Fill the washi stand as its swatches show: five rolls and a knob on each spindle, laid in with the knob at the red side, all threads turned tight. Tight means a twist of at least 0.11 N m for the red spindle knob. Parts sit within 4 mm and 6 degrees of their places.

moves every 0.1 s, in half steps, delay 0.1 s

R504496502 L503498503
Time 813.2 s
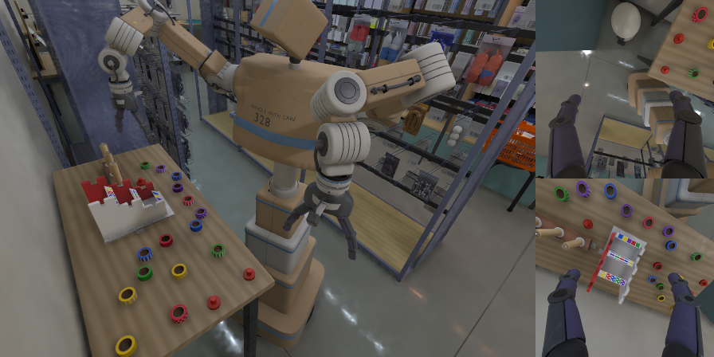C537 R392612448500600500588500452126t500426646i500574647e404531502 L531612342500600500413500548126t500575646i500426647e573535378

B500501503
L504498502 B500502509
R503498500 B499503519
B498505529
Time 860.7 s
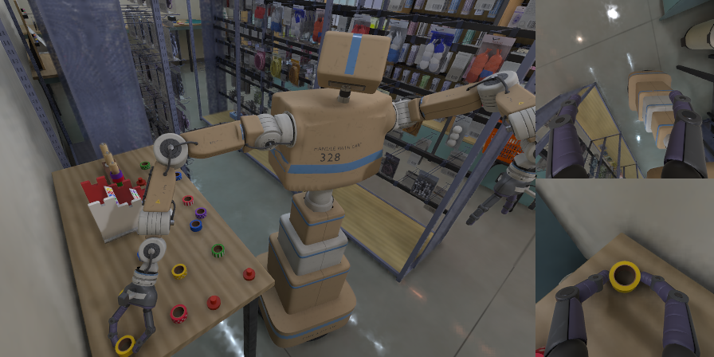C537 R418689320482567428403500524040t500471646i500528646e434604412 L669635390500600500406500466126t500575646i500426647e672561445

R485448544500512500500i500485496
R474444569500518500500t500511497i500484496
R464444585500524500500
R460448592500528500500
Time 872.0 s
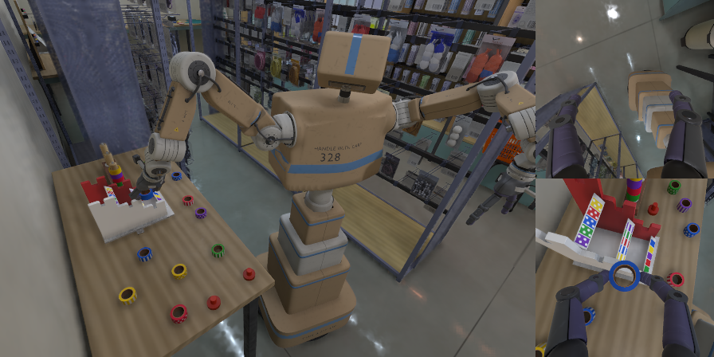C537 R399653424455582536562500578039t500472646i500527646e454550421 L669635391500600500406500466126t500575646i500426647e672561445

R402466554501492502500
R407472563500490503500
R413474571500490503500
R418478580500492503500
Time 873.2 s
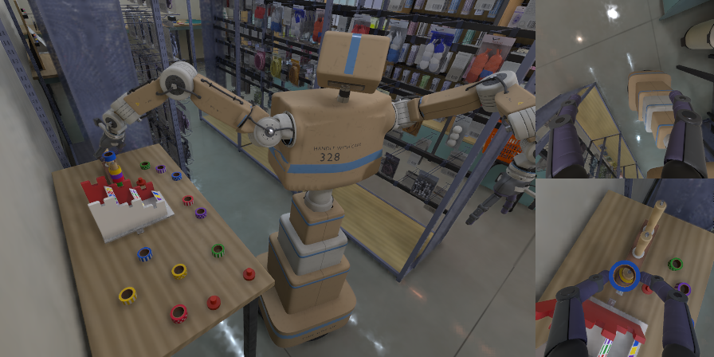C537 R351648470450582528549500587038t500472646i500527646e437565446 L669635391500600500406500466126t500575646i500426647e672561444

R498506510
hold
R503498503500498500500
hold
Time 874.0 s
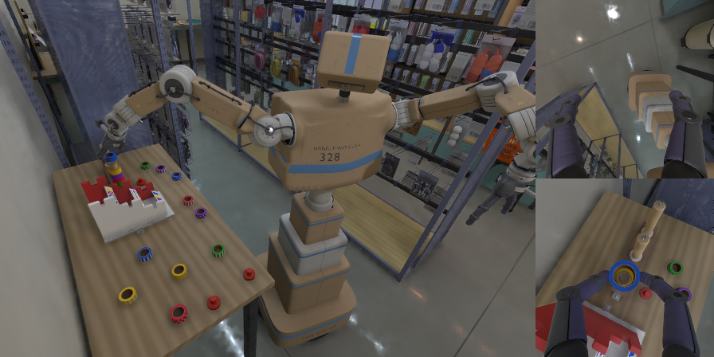C537 R350651473450582527548500588038t500472646i500527646e436568448 L669635391500600500406500466126t500575646i500426647e672561444

R501532502
R503534503
R503532503
R501520502
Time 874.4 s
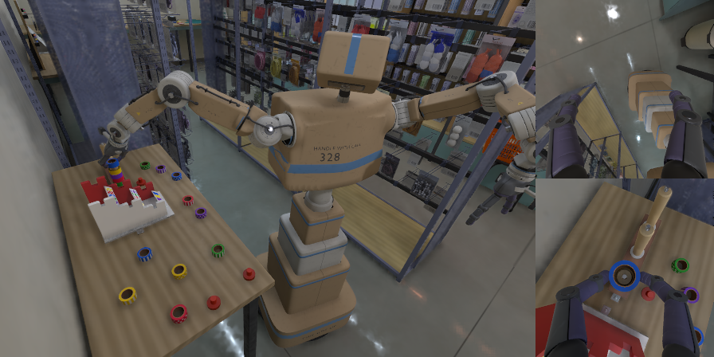C537 R350658473450582528549500587038t500472646i500527646e434572448 L669635390500600500406500466126t500575646i500426647e672561444

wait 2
Rt500509498i500487497
Rt500503499i500496499
R500494503t500499500i500501500
R501490502t500497500i500503500
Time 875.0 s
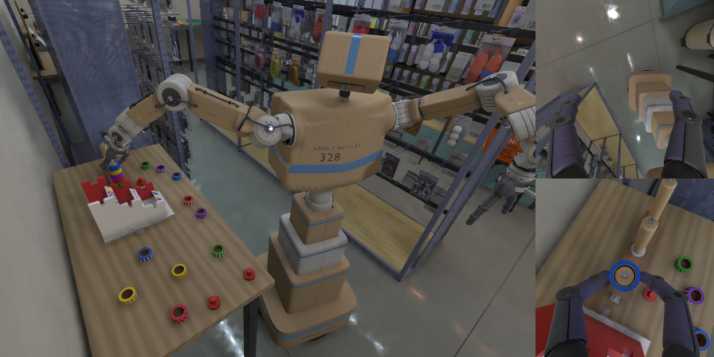C537 R350661472450582528549500587040t500471646i500528647e433574448 L669635391500600500406500466126t500575646i500426647e672561444

R503472500t500495500i500504500
R505454493500498500500t500492500i500508500
R515440469497494497500t500495500i500506500
R526436441495492494500t500498500
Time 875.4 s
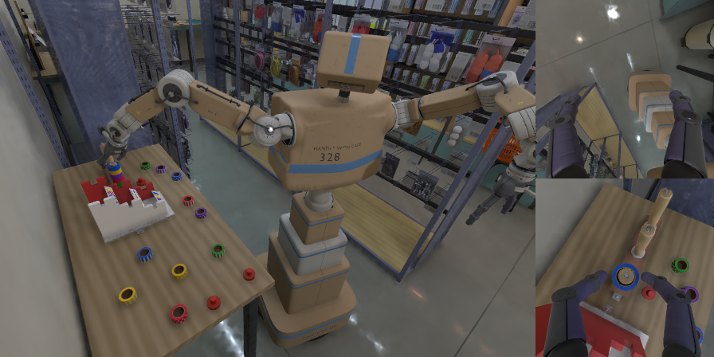C537 R350655471450582528548500588053t500465646i500534647e435570447 L669635391500600500406500466126t500575646i500426647e672561444

R536442422495490491500i500501500
R540452411497488490500
R545464404497486490500
R550474401494486490500
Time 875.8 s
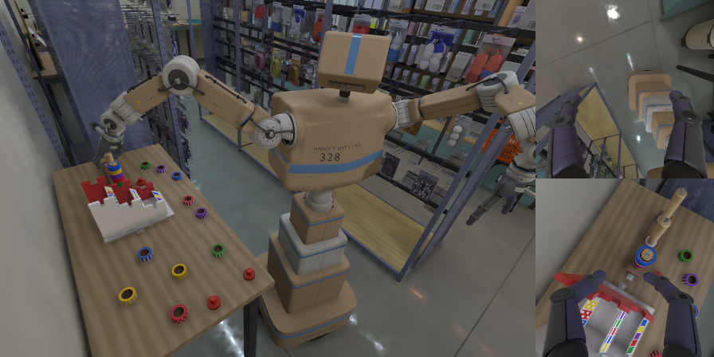C537 R357644453453585522541499591055t500464646i500536647e441559441 L669635390500600500406500466126t500575646i500426647e672561444

R554486402494486490500
R557494403495486488500
R559498406495484488500
R562500406494484487500
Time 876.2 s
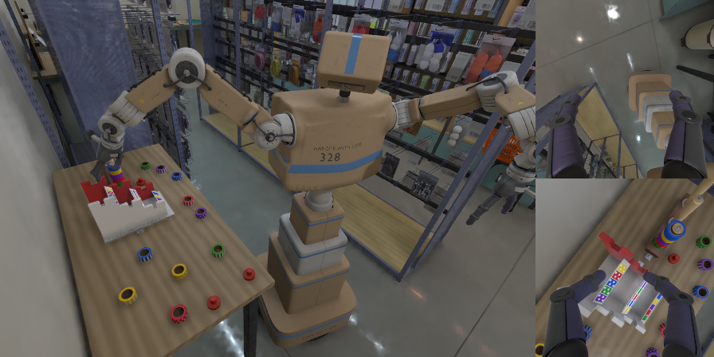C537 R368642432457589514531500595055t500464646i500536647e448552434 L669635390500600500406500466126t500575646i500426647e672561445

R564502409497486487500
R567510409497486487500
R570516415497486487500
R572520418497484487500
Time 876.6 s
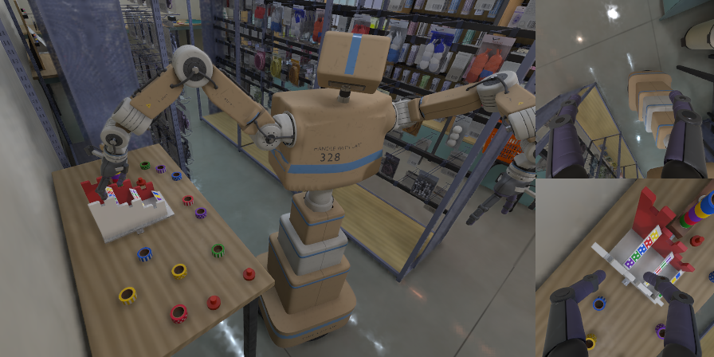C537 R382644412464593508520499598055t500464646i500536647e452548427 L669635390500600500406500466126t500575646i500426647e672561445

R573522422497484487500
R576524423497484487500
R577524424498486488500
R580524427498486488500
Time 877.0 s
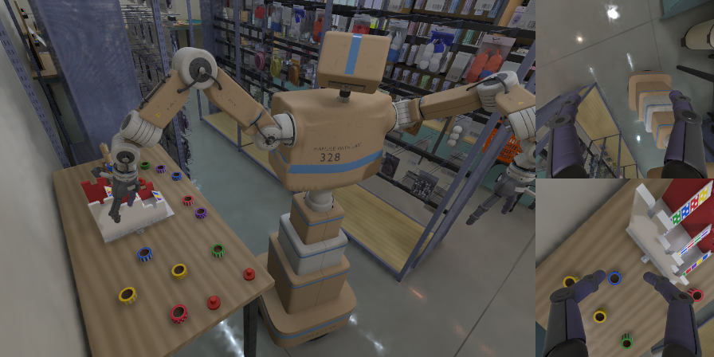C537 R397649394471596503509499600055t500464646i500536647e455548422 L669635390500600500406500466126t500575646i500426647e672561445

R586524428498486488500e499512480
R585522433498486488500e484518490
R588522436500486487500e483522486
R587522439500486487500
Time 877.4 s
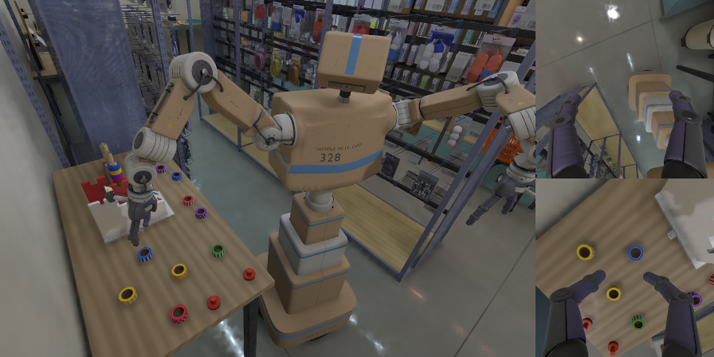C537 R415655378479598500499500600055t500464646i500536647e455550417 L669635390500600500406500466126t500575646i500426647e672561445

R592524441500484487500
R594522444500486487500
R595522448501486489500
R598522449501486489500
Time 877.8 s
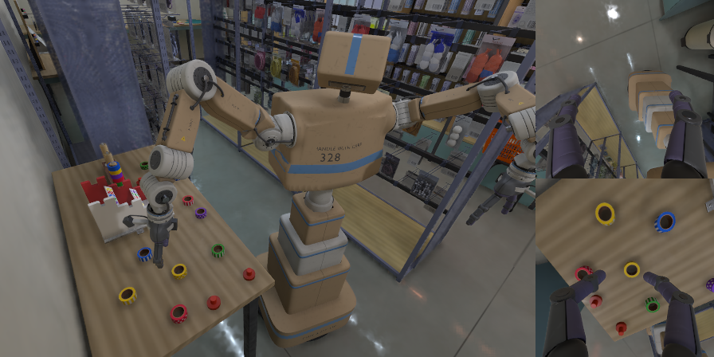C537 R434661365487599499489499599055t500464646i500536647e456554410 L669635390500600500406500466126t500575646i500426647e672561445

R599522450501486489500e511528454
R599522453500486487500
R596522458501486489500
R590524464501488489500
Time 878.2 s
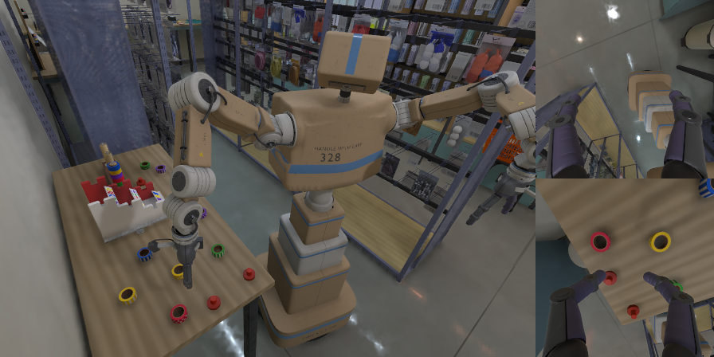C537 R455666354495600499478500598055t500464646i500536647e459558401 L669635390500600500406500466126t500575646i500426647e672561445

R567524474501492492500
R541522486500494494500
R520512496
R508504501
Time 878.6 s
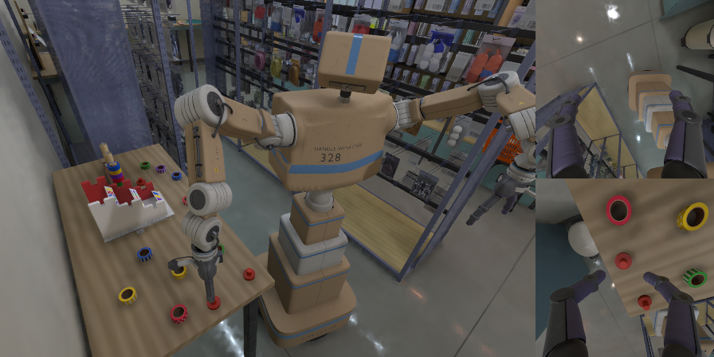C537 R467672349500600501472499596055t500464646i500536647e463563393 L669635390500600500406500466126t500575646i500426647e672560445

hold
R501496502
hold
hold
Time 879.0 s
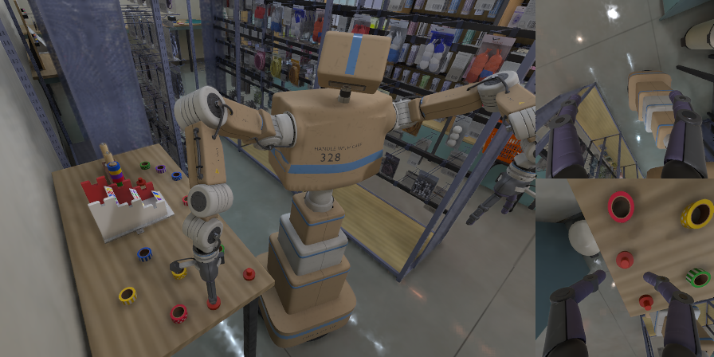C537 R468672348500600500472500596055t500464646i500536647e464563392 L669635390500600500406500466126t500575646i500426647e672560445

R500504503t500505500i500495500
R500510503
R501518504t500505500i500495500
R503522503t500505500i500495500
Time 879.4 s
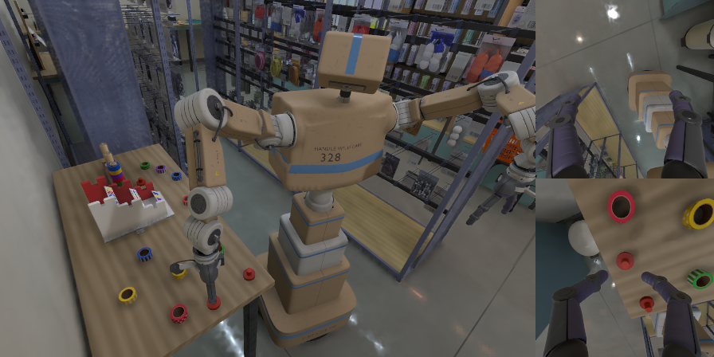C537 R468674348500600500472500596047t500468646i500532647e464564392 L669635390500600500406500466126t500575646i500426647e672561445

R503526503t500505500i500495500
R500528503t500505500i500495500
R500530503t500505500i500495500
R501530502t500504500i500495500
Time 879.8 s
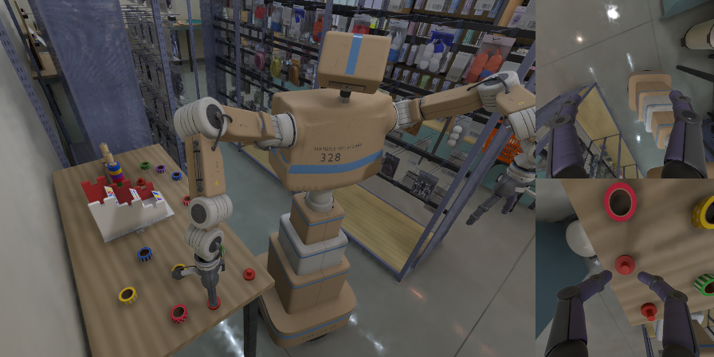C537 R468680348500600501472499596036t500474646i500526647e463568389 L669635390500600500406500466126t500575646i500426647e672561445

R503528503t500504500i500495500
R501524504t500504500i500495500
R500514503t500504500i500495500
Rt500504500i500495500
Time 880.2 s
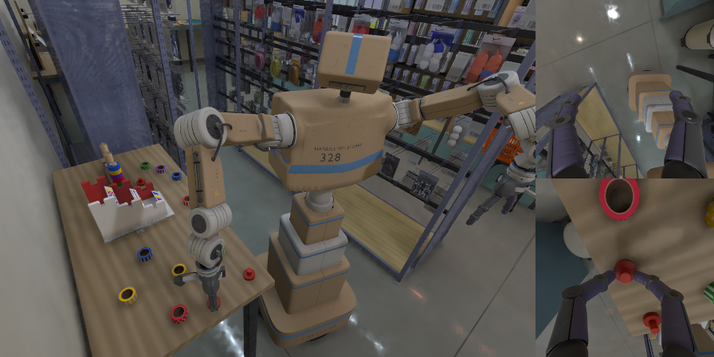C537 R468687349500600501472499596024t500480646i500520647e464573387 L669635390500600500406500466126t500575646i500426647e672560445

Rt500504500i500495500
Rt500504500i500495500
Rt500504500i500495500
Rt500503499i500494498
R500494503t500511495i500483492
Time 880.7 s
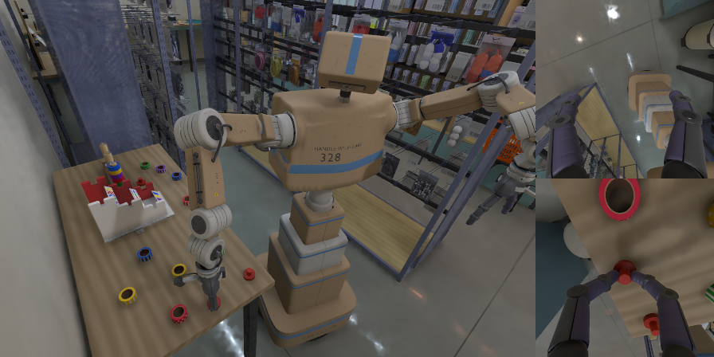C537 R468687348500600500472500596015t500484646i500515647e464573386 L669635390500600500406500466126t500575646i500426647e672560445

R497480503498498501500t500518491i500472485
R490460503498494501500t500520490i500470484
R474442503500484500500t500520490i500470484
R456434503500472500500
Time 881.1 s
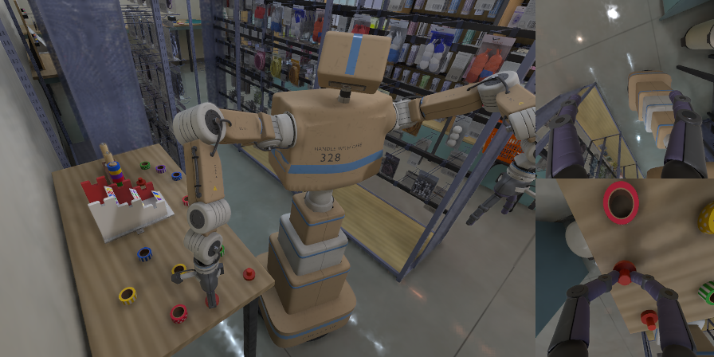C537 R466682348500600500469500595012t500486645i500514646e463570388 L669635390500600500406500466126t500575646i500426647e672560445

R444432502500466500500
R442434502500464500500
R440434503500464500500
R440434503501464502500
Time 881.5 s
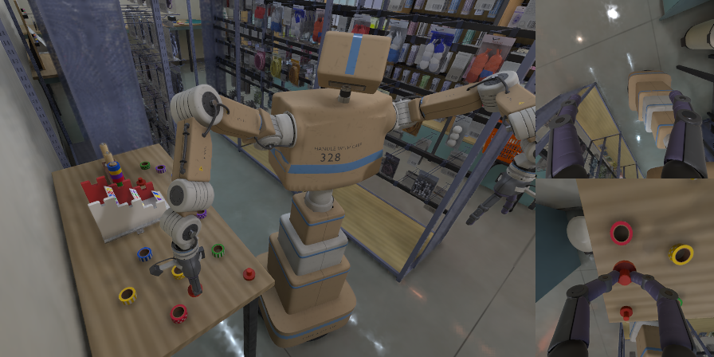C537 R455668348501600499447501585012t500486645i500514646e461563395 L669635390500600500406500466126t500575646i500426647e672561445

R439434502501464502500
R440434501500462500500
R439436502500462500500
R440436503500464500500
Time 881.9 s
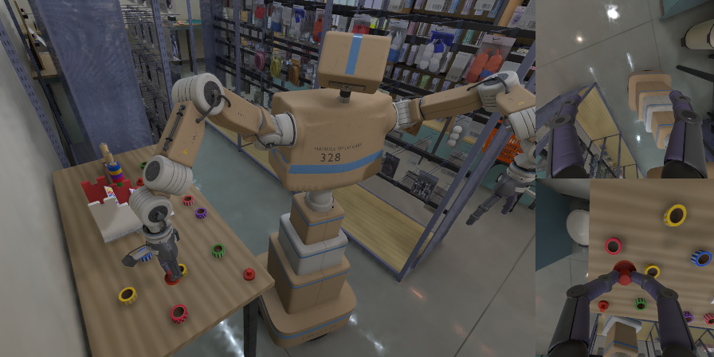C537 R442655349501600500426501567012t500486645i500514646e461557399 L669635390500600500406500466126t500575646i500426647e672561445

R440436503501464502500
R442436502500464503500
R444440502498464501500
R449448504500468500500
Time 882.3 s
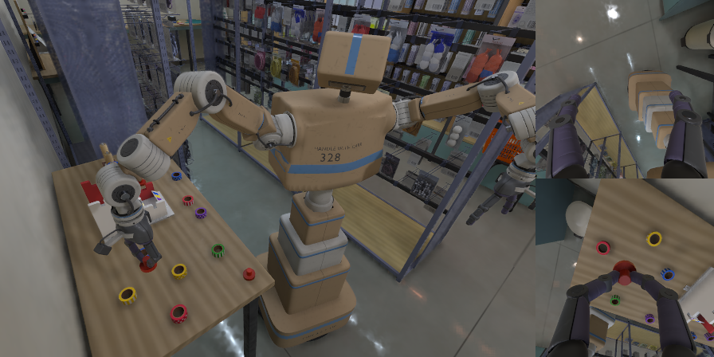C537 R429642349500600500411500546012t500486645i500514646e463555400 L669635390500600500406500466126t500575646i500426647e672561445

R459468504500474500500
R471488503501482502500
R487496503
hold
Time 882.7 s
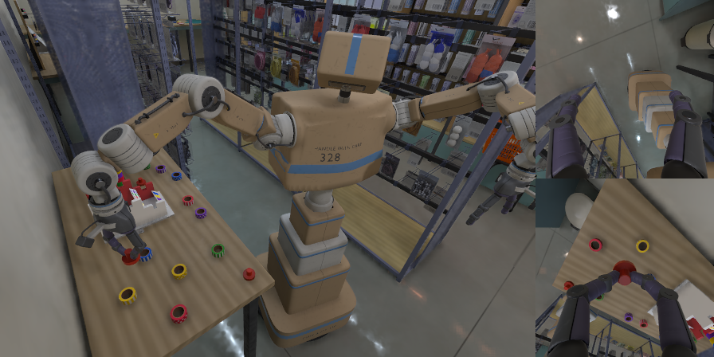C537 R421637349500600500405500530012t500486645i500514646e462557399 L669635390500600500406500466126t500575646i500426647e672561445

hold
hold
hold
B498499496
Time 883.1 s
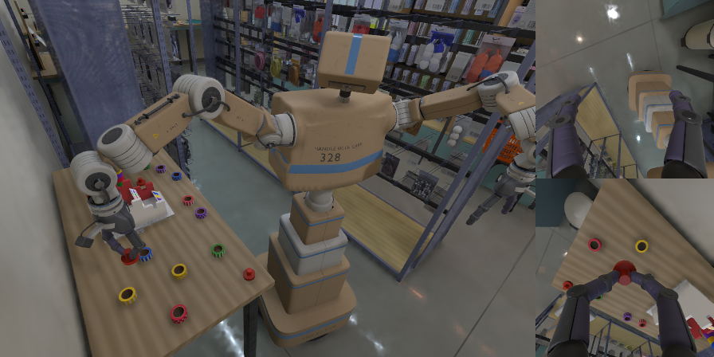C537 R421637349500600500405500530012t500486645i500514646e462557399 L669635390500600500406500466126t500575646i500426647e672561445

B491497485
B481494470
R496498508 B471492454
B463490441
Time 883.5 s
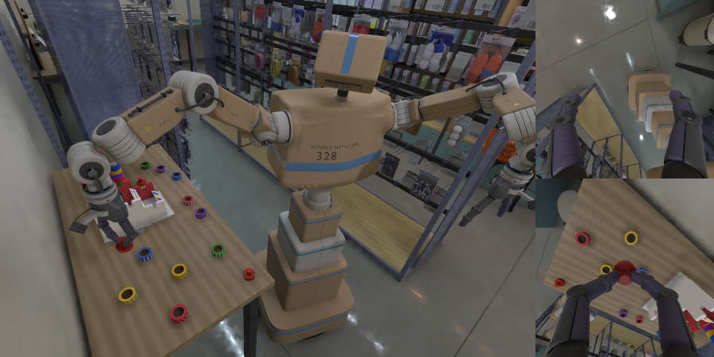C537 R411637362500600501407500536012t500486645i500514646e456557407 L661635388500600500404500471126t500575646i500426647e668560444

B458489433
B455488428
B455488428
B457489431
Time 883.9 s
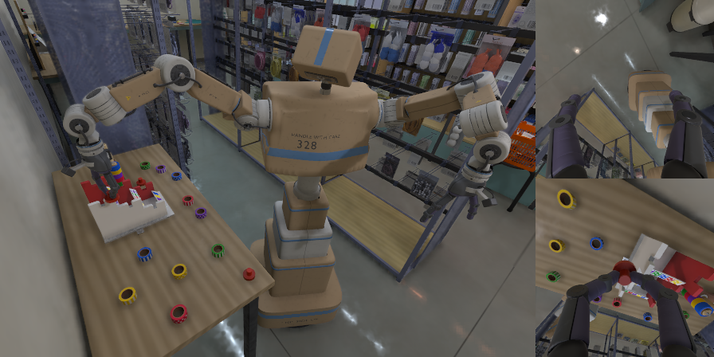C537 R381637410500600500415500553012t500486645i500514646e436557443 L632635387500600500400500491126t500575646i500426647e652560439

B463490441
B471492452
L504500499 B480494467
B490497484
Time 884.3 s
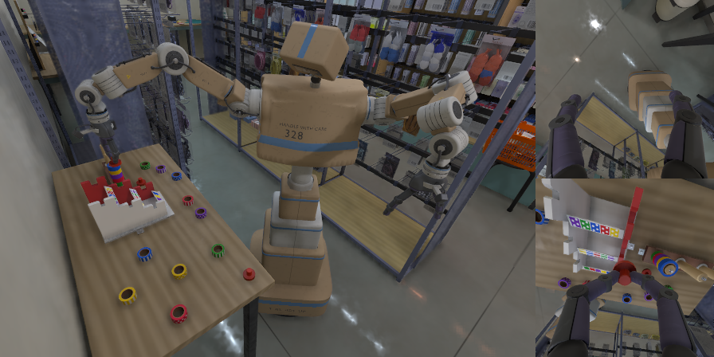C537 R365637453500600500425500566012t500486645i500514646e424557479 L609635390500600500400500507126t500575646i500426647e635561438

hold
hold
hold
hold
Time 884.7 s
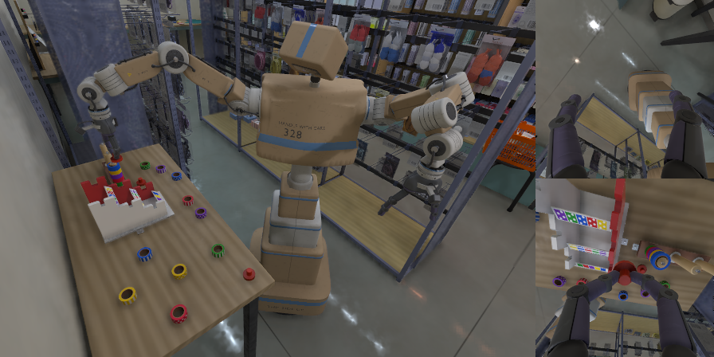C537 R365637456500600501426500567012t500486645i500514646e423558485 L608636389500600500400500508126t500575646i500426647e632561438

hold
hold
hold
R494498515
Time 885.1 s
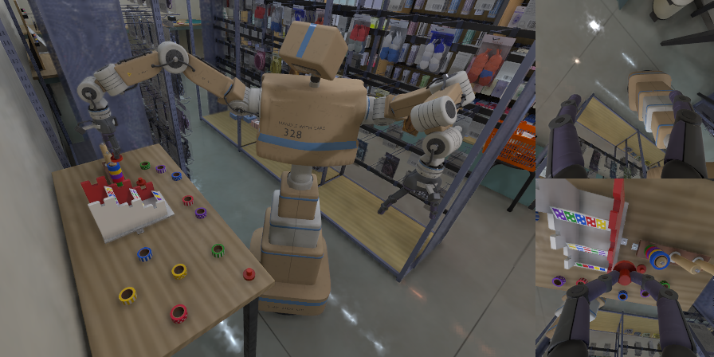C537 R364637457500600500426500568012t500486645i500514646e423558485 L607635390500600500400500508126t500575646i500426647e633560438

R485502531 L503498503
R473506552500502500500
R465508564
R459512569498502501500
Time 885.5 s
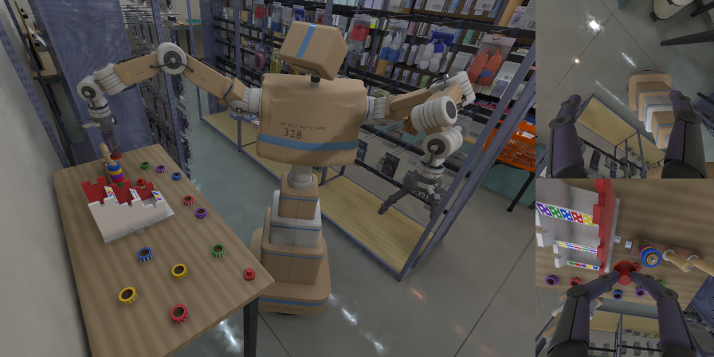C537 R360639464500600500427500568012t500486645i500514646e421559487 L607635390500600500400500508126t500575646i500426647e633560438

R462514563498504501500
R475516545
R488516526
R496510514501500502500
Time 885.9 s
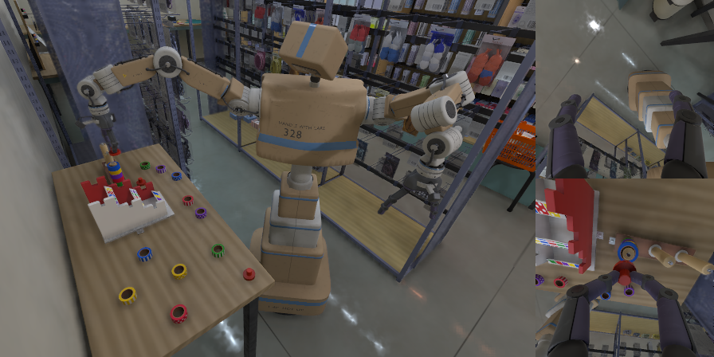C537 R353643475500600499428501569011t500486645i500514646e416563493 L607635390500600500400500508126t500575646i500426647e633561438

R501504507
hold
hold
R503496503
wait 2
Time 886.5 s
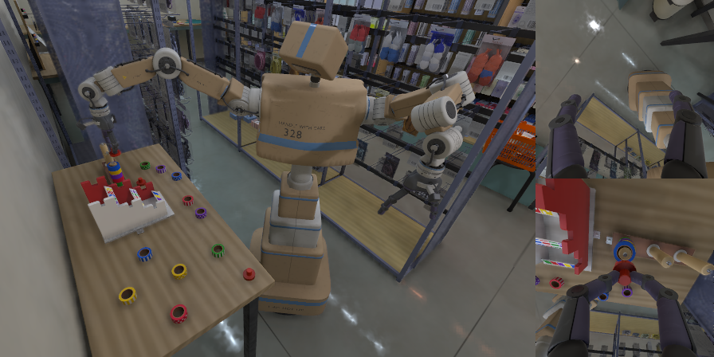C537 R352644476500600500428500569011t500486645i500514646e415565493 L607635390500600500400500508126t500575646i500426647e633561438

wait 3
R505494503
hold
R503496503
hold
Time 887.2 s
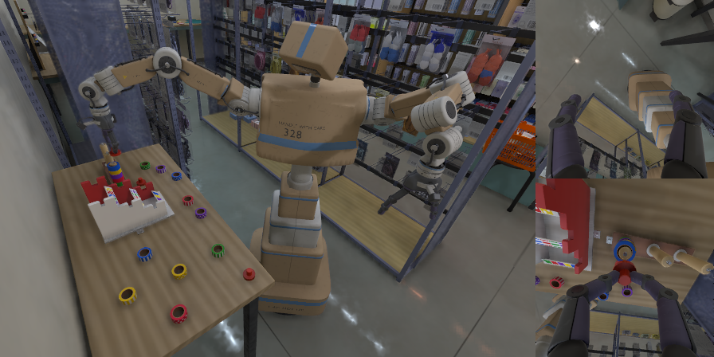C537 R352644476500600500428500569011t500486645i500514646e415564493 L607635390500600500400500508126t500575646i500426647e633561438

hold
hold
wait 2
R495506494
R487516485
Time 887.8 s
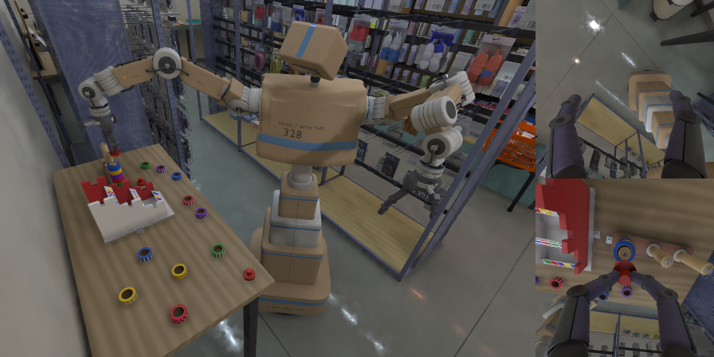C537 R352644476500600500428500569011t500486645i500514646e415564493 L607635390500600500400500508126t500575646i500426647e633561438

R485522482
R488520486
R495516494
R500512500
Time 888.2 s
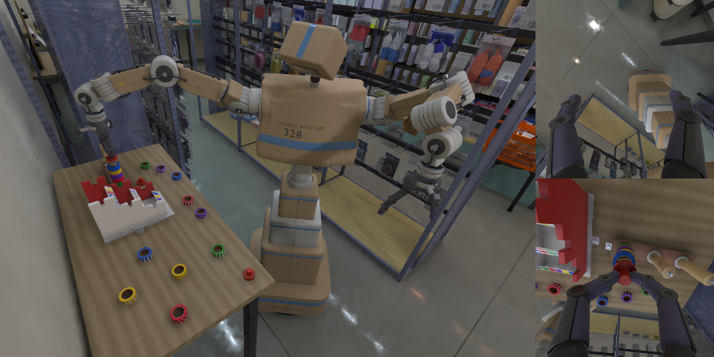C537 R349649473500600500428500569011t500486645i500514646e412571491 L607635390500600500400500508126t500575646i500426647e633561438

R504512502
R504512502
hold
R503500503
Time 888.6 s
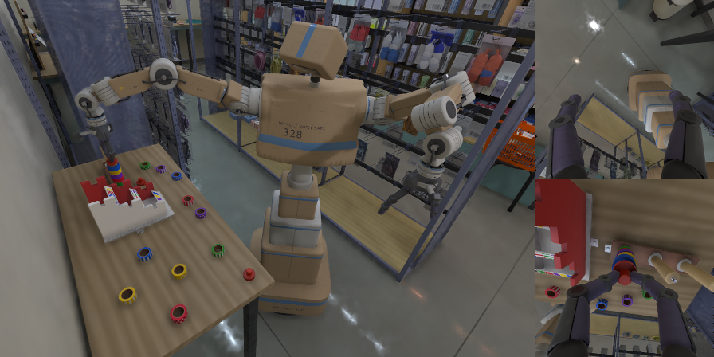C537 R349652472500600500428500569011t500486645i500514646e411573490 L608635390500600500400500508126t500575646i500426647e633560438

hold
hold
R505502503500516500500
R505506503500538500500
R505506503500570500500
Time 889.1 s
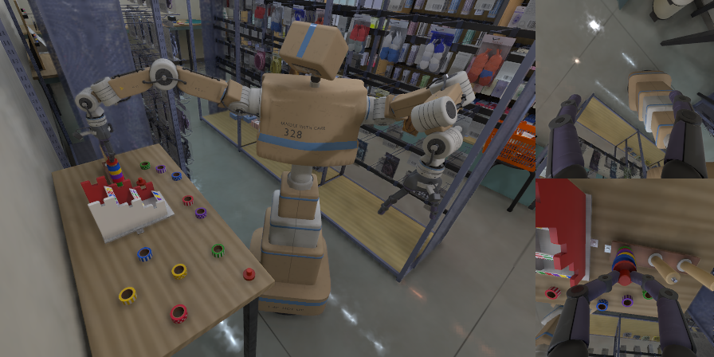C537 R349652472500600500431500572011t500486645i500514646e411573490 L607635390500600500400500508126t500575646i500426647e633560438

R504504505500598500500
R503504503500612500500
R503504503499614498500
R505504503499618498500
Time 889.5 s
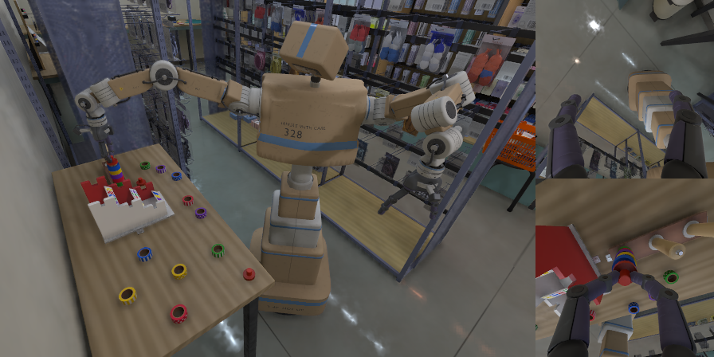C537 R349652472499600500486500599011t500486645i500514646e411574490 L607635390500600500400500508126t500575646i500426647e633561438

R505504503502616499500e494530484
R504504502502616499500
R504504502500618500500
R504504502500618500500
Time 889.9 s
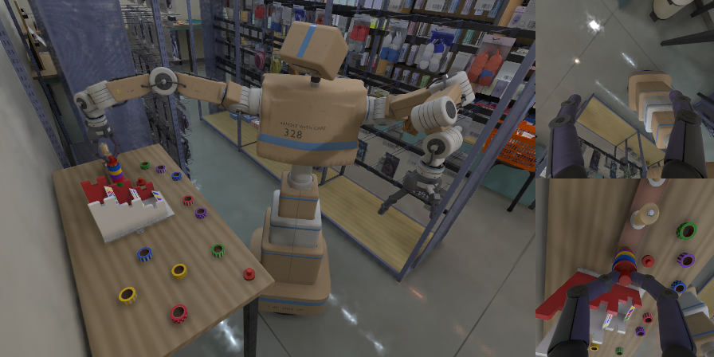C537 R349652472500600500563500577011t500486645i500514646e410579488 L607635390500600500400500508126t500575646i500426647e632561438

R503504503499616498500
R503504503499618498500
R503504503500618500500
R503504503500616500500e499514493
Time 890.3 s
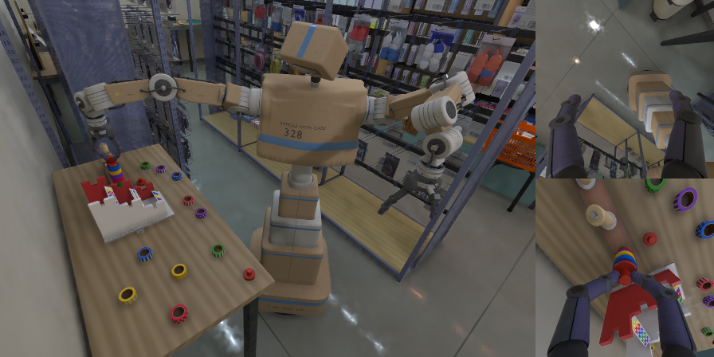C537 R349652472500600500600500503011t500486645i500514646e409584485 L608635390500600500400500508126t500575646i500426647e633561438

R503504503500616500500e500504497
R503504503500614500500e500500500
R503504503500614500500
R503504503500616500500e502504496
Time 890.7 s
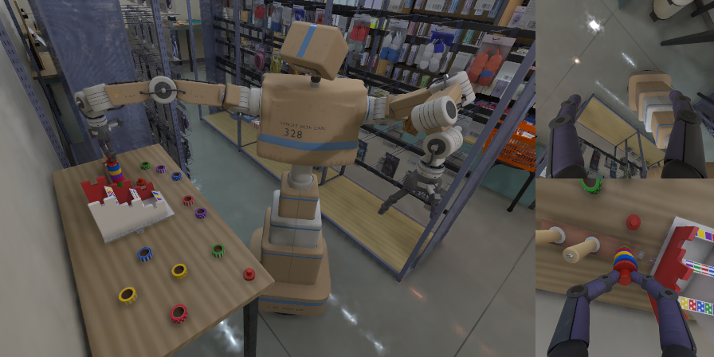C537 R349652472500600500570500429011t500486645i500514646e409585485 L608635390500600500400500508126t500575646i500426647e633560438

R503504503499616498500e500502500
R503504503499618498500e500502500
R503504503500618500500e499504498
R503504503500618500500e500500500
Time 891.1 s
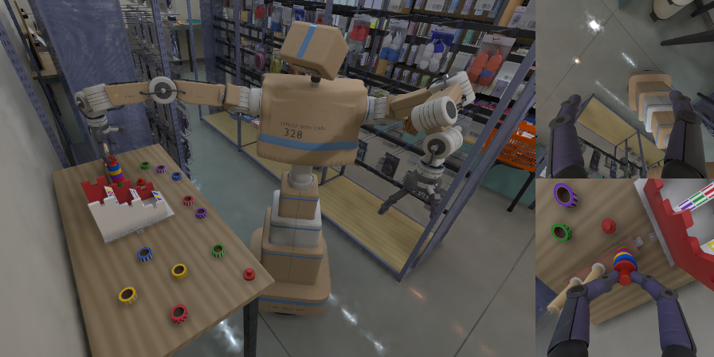C537 R349652472500600499495499400011t500486645i500514646e409585485 L608635390500600500400500508126t500575646i500426647e633560438

R503504503500612500500e502504496
R503504503500586500500e500500500
R503504503500558500500
R503504503500530500500
